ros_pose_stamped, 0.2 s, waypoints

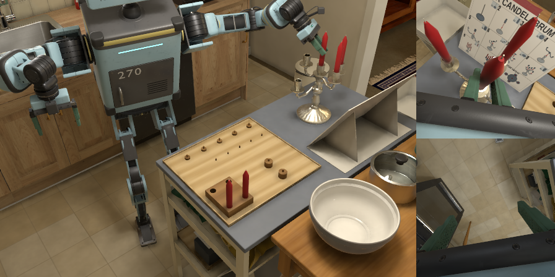R 378 -346 290, 0 0 -100, 0 100 0, 110. L 338 683 312, 54 46 -71, 65 -76 0, 19. Base. Camera 1551 -259 1077, -73 26 -63, 37 93 -4
right_pose: {position: {x: 0.3784, y: -0.3459, z: 0.2900}, orientation: {x: 0.000, y: -1.000, z: -0.001, w: 0.000}}
right_gripper: {position: 0.1100}
left_pose: {position: {x: 0.3378, y: 0.6829, z: 0.3116}, orientation: {x: -0.866, y: -0.322, z: -0.359, w: 0.132}}
left_gripper: {position: 0.0195}
base: {forward: 0.0000, left: 0.0000, turn_left: 0.000}

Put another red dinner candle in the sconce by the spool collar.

right_pose: {position: {x: 0.3784, y: -0.3460, z: 0.2899}, orientation: {x: 0.000, y: -1.000, z: -0.001, w: 0.000}}
left_pose: {position: {x: 0.3378, y: 0.6830, z: 0.3063}, orientation: {x: -0.866, y: -0.322, z: -0.359, w: 0.131}}
left_gripper: {position: 0.0000}
